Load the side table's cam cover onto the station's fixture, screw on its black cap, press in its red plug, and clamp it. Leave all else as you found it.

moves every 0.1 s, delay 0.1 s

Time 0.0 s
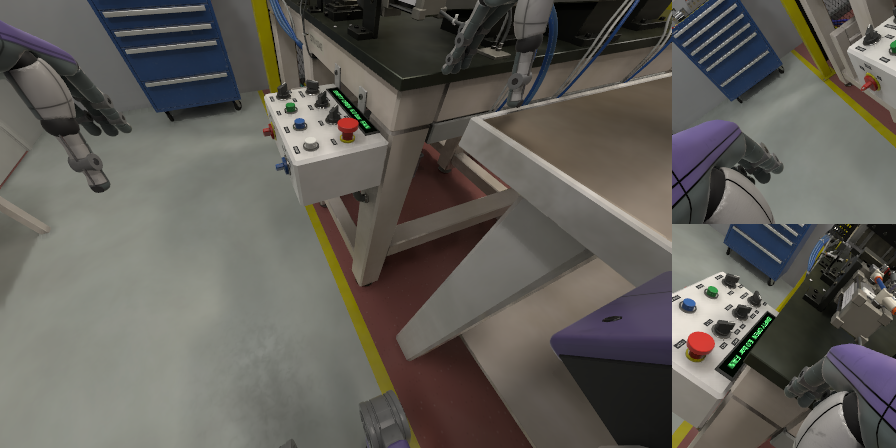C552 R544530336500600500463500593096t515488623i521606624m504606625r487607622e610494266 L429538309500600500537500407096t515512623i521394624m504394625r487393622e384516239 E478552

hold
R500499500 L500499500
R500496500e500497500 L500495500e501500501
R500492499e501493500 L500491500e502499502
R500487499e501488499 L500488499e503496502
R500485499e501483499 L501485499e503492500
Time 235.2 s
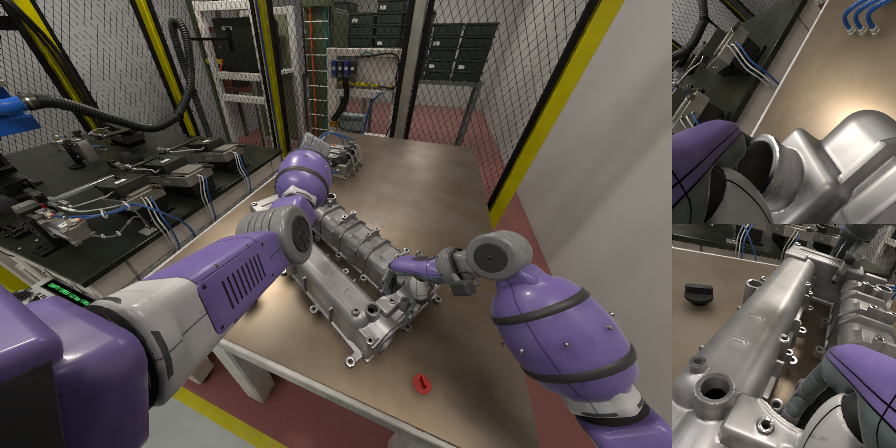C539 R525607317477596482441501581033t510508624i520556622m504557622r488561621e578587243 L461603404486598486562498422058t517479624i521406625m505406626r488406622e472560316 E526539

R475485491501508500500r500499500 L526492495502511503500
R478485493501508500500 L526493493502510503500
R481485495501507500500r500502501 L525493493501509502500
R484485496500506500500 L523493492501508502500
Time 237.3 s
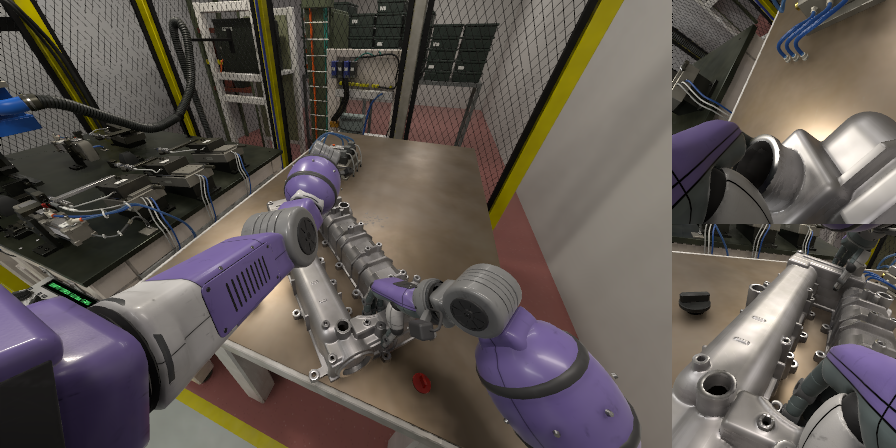C539 R513608306474596486460502591033t512510624i520557622m504559622r488559620e575594236 L472608407485598487542494410058t517479624i521407625m504407626r488406621e474561316 E526539

Rt500497500i500498500m500499500 Lt500500499i500499500m500499500r500499500
Rt500496500i500499500m500499500r500500499 Lt500500499i500498500m500498500r500498500
Rt500497500m500501500r500502500 Lt500501500i500498500m500498500r500497500
Rt500498500i500502500m500502500r500503500 L501501499i500498500m500497500r500497500
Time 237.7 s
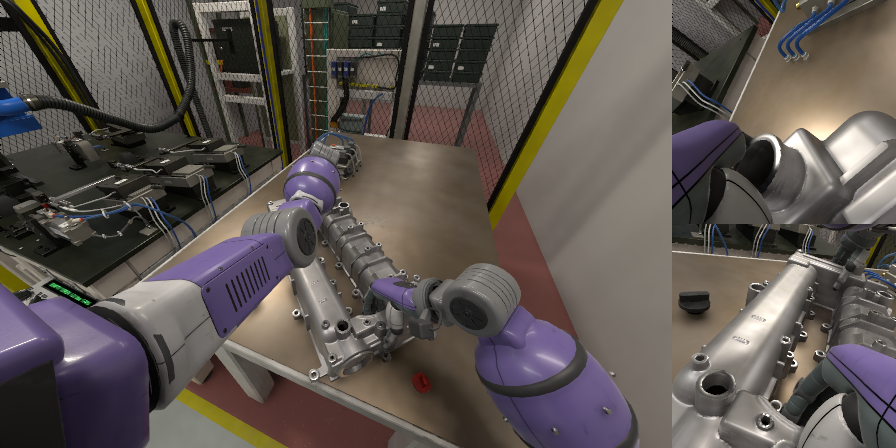C539 R513608307474595486459502591038t512506624i520558623m504559622r488560620e575594236 L471608407484598488542495410063t517482624i522405625m505405626r488405621e474561316 E526539

R500499500i500508501m500508501r500508501 Lt499505500i500495500m500494500r500494500
Rt502499499i500517502m500517502r500513501 Lt498517500i499493501m499491500r500490500
Rt503498500i501521503m500520503r500519501 Lt498523499i499489498m499492499
Rt502502500i501517501m500516501r500515501 Lt499516500
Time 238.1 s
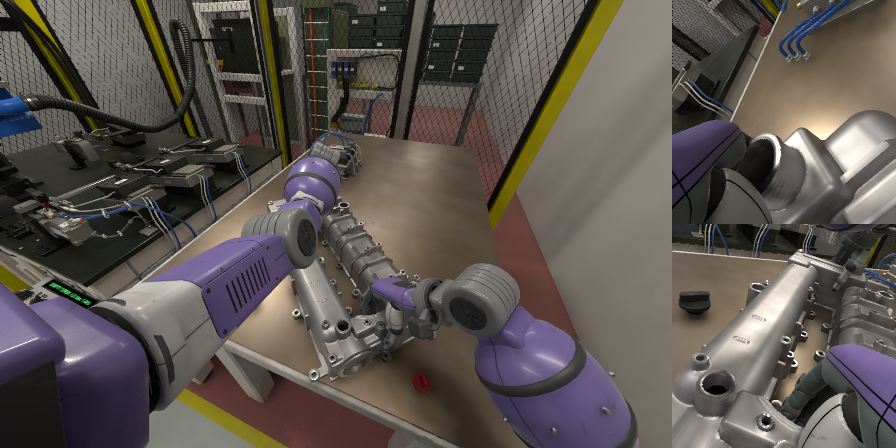C539 R513608307474595486459502591052t513504624i520570624m504572624r488571621e575594236 L471608407484598488543496410082t516493624i521396624m504397626r488396621e474561316 E526539

Rt501504501m500509501r500510500
Ri500504500 Li500501500r500501500
Rt501504500r500502500 Lt500499500i500504501r500502500
Rt501504500 Li500505502m500502500r500504500
Rt501504500 Li500506502m500503500r500504500
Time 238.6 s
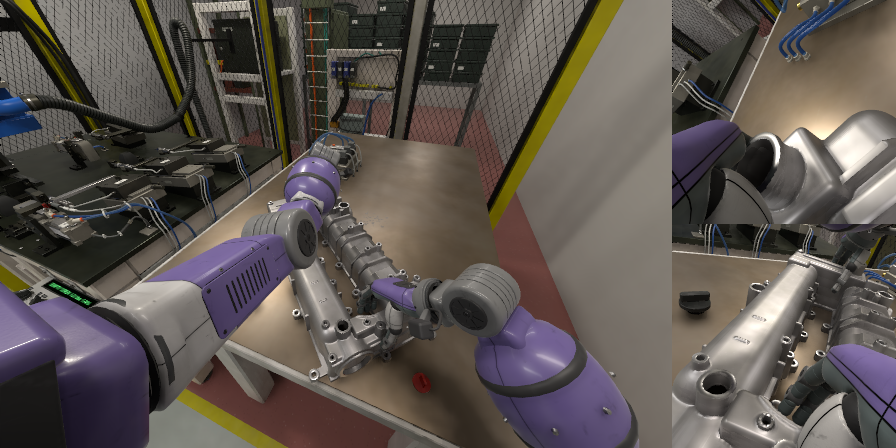C539 R513608307474595486459502591063t514507624i521584625m504584625r488585621e575594236 L471608407484598488543496410096t515504624i521393623m504394625r488395621e474561316 E526539

Rt501504500 Li500507502m500504500r499504500
Rt501505500 Li500508502m500504500r499504500
Li501507502m500505500r500503500
R500498500t501506500 L501499499i501507502m500504500
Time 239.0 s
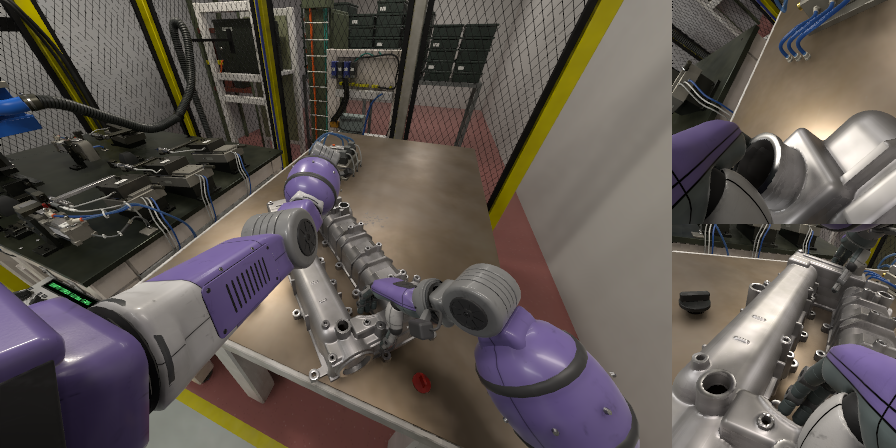C539 R513608307474596486459502591062t515507624i521584625m504584625r488585621e575594236 L471608407484598488543496410090t515504624i520400625m504399625r487401621e474561316 E526539

R500490500 L501494499i500507502m500503500
R500480501t501506500 L502488500
R500470501t501507500 L502480500
R500464500t501504500 L501475501
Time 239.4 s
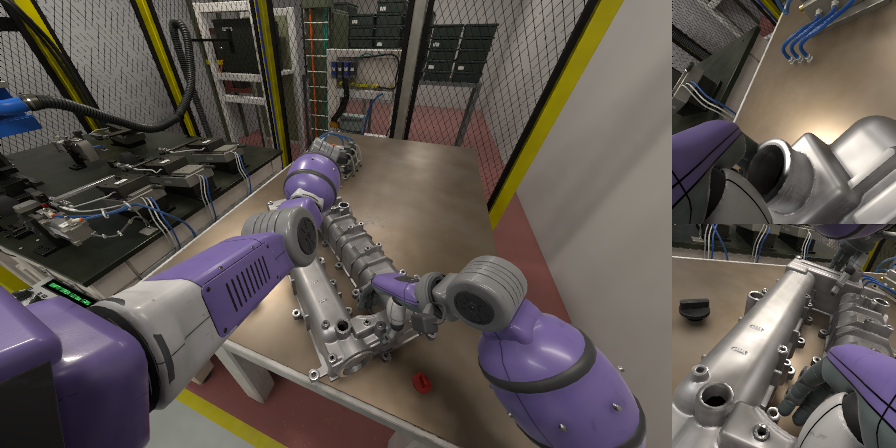C539 R513603307474596486459502591059t516511624i521584625m504584625r488585621e575593238 L471605407484598488543496410086t515504624i521404627m504402625r488402621e474561317 E526539

R501459500501500500500t500501500 L500471501
R502457500502500501500t499499500 L500469501500500501500i500501500
R504455501504499502500t499497500 L501468500499500502500i500498500
R505454501505499503500 L502468499499500504500i500491498
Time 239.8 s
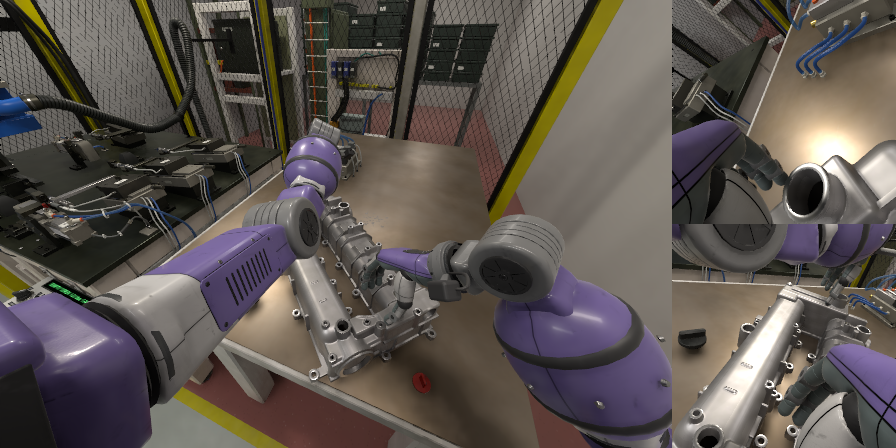C539 R514586307473596489460499591057t516512624i521584625m504584625r488585621e576587246 L472593407483598488543496410084t515504624i521407627m504402625r488402621e475557318 E526539

R505454500506499503500 L503468498499501506500i500491498
R506455500506500503500t500499500 L504469497499501507500i500495499
R506459501506500503500 L504472496498500508500
R505467501505499502500 L504478496498500507500i500503500
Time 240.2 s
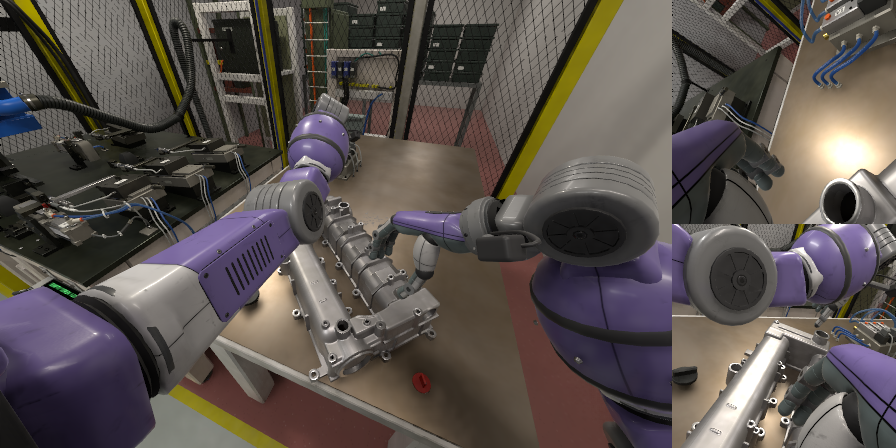C539 R516566307469595497459489591059t515510624i521584625m504584625r488585621e578580253 L472579406475596487542498409089t515504624i521397625m504402625r488402621e477550319 E526539

R503474500504499502500 L504482497499501505500i500504500
R502481500503500501500 L503487498499501503500i500503500
R501489500 L501492499500500502500
hold
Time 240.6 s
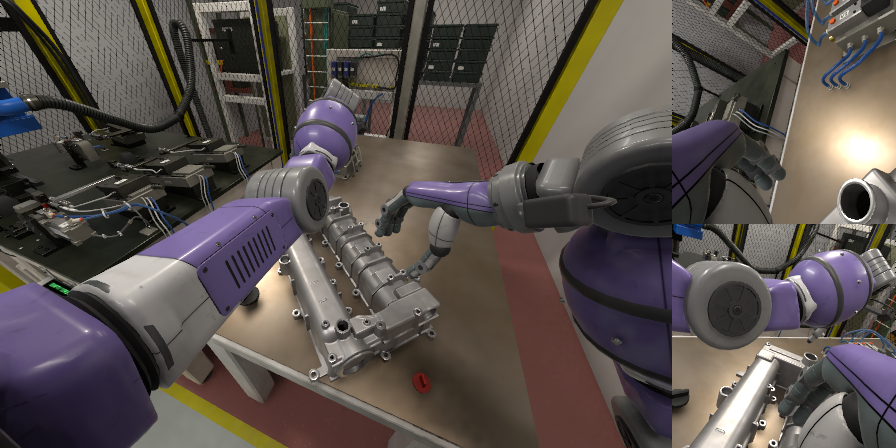C539 R517556308467594502459484590060t515510624i521584625m504584625r488585621e580574256 L474572405468594485541500409087t515504624i521402626m504402625r488402621e478545319 E526539

hold
hold
R500501501 L500501500
R501508501499500501500e504506500 L500510501499500500500e500510502
R501518501e510514503 L500522501498500501500e501528505
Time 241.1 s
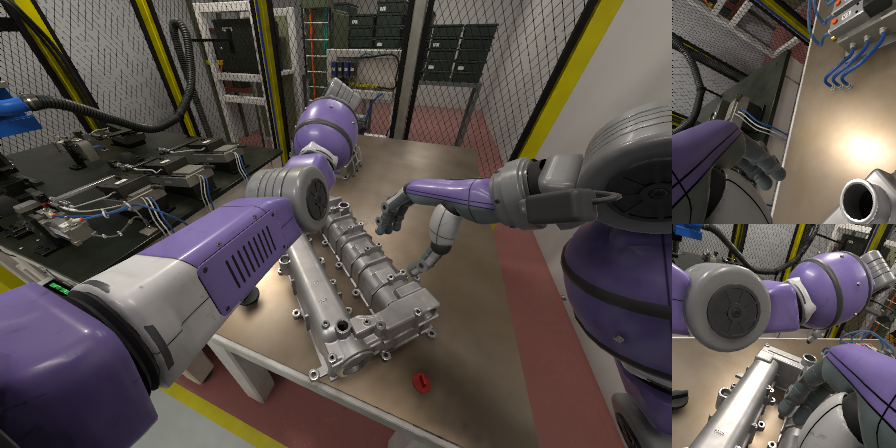C539 R517556308467594502459484590060t515510624i521584625m504584625r488585621e580574257 L473573405468594485542500409087t515504624i521402626m504402625r488402621e479544319 E526539

R501526501499500501500e514520506 L500531500e502544507
R500526501e514520506 L501526501e502546506
R500524499e512519506 L500521500e501541505
R499520498e511517507 L499517499501500499500e501536505
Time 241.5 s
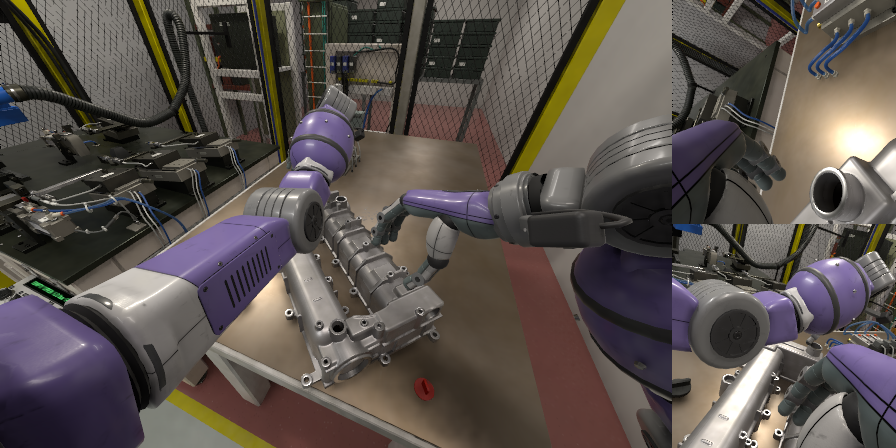C539 R515558303466594501459484590060t515510624i521584625m504584625r488585621e582571252 L471575400467593484542499409087t515504624i521402626m504402625r488402621e476550316 E526539

R499512499501499499500e510510510 L500509500e501528506
Re509502509 L500501500e500517505
R500500500501500500500 L500497500501500500500
hold
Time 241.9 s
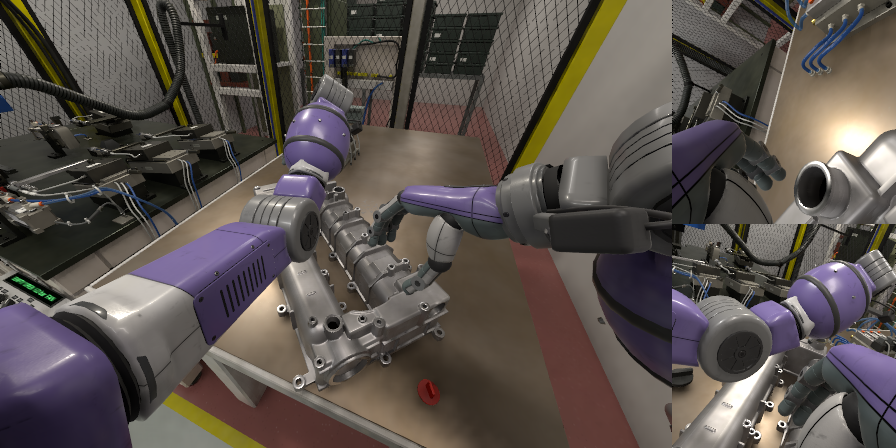C539 R513553299467594501458484589060t515510624i521584625m504584625r488585621e585567253 L469569396468593485541500409087t515504624i521402626m504402625r488402621e475554315 E526539

hold
hold
R500501500
L500500501
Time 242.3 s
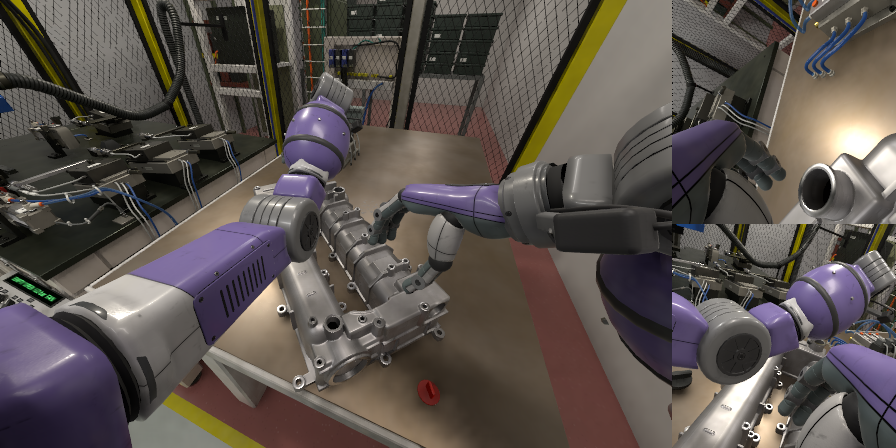C539 R513553299466594502459483589060t515510624i521584625m504584625r488585621e585567253 L469569396468593486541500409087t515504624i521402626m504402625r488402621e475554315 E526539

L502497503501501500500e495496503
L504494507502502500500e490493505
L504494509502502499500e486490507
L502495509e483488508
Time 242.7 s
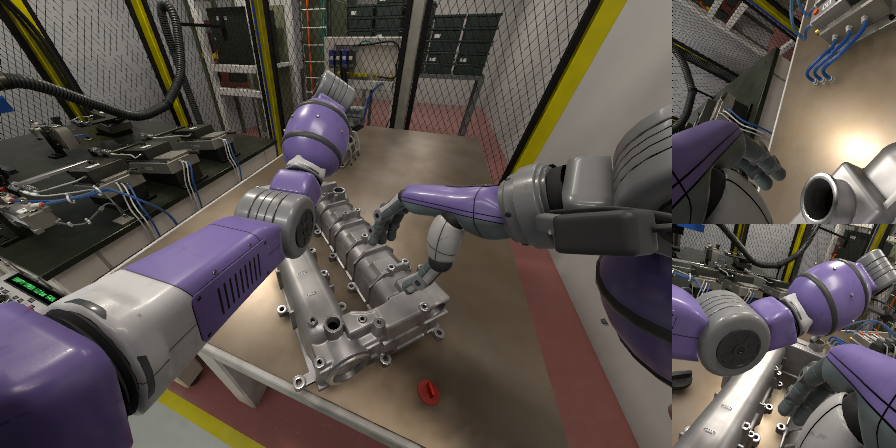C539 R513553299466594502459483589060t515510624i521584625m504584625r488585621e585567253 L471568399467594488540502408087t515504624i521402626m504402625r488402621e473552317 E526539

L498498508e481488508
L493502506499500500500e481489507
L490504504498499500500e483490505
L491504502499498499500e487493505
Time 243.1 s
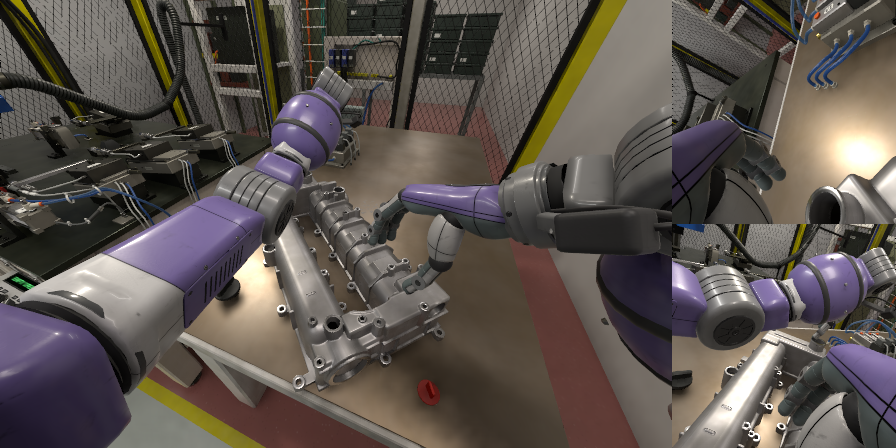C539 R513553299466594502459483589060t515510624i521584625m504584625r488585621e585567253 L469567401467594487539501408087t515504624i521402626m504402625r488402621e466547320 E526539

L494504501499498499500e492497502
Le497498501
hold
hold
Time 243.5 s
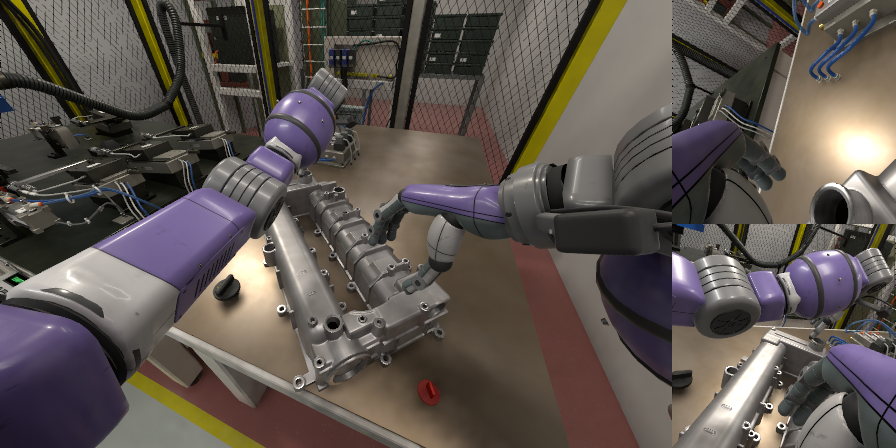C539 R513553299466594502459483589060t515510624i521584625m504584625r488585621e585567253 L467568402468594485541500409087t515504624i521402626m504402625r488402621e462545321 E526539

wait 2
R500501500500499499500
R500502499500497497500
R499503498501494495500
R498505497502490493500
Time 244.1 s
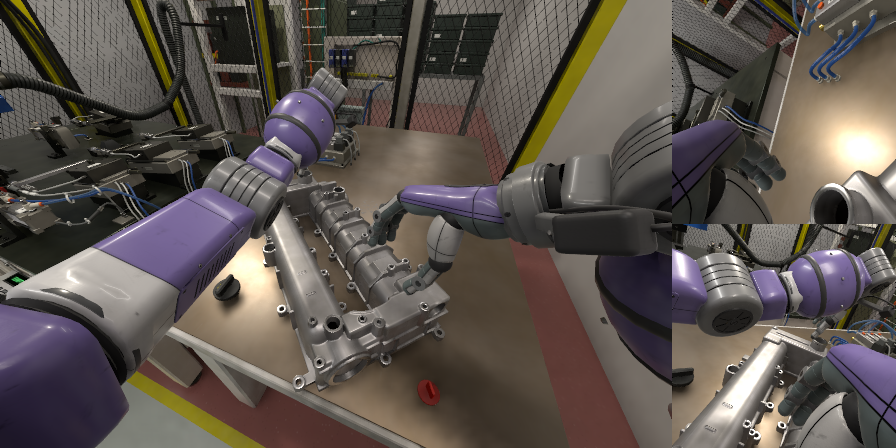C539 R513553299468595501457484589060t515510624i521584625m504584625r488585621e585567253 L467568402468594485541500409087t515504624i521402626m504402625r488402621e462545321 E526539

R498506496502487490500
R498507496503484488500
R499508496503480487500
R499509495504477486500e501488505
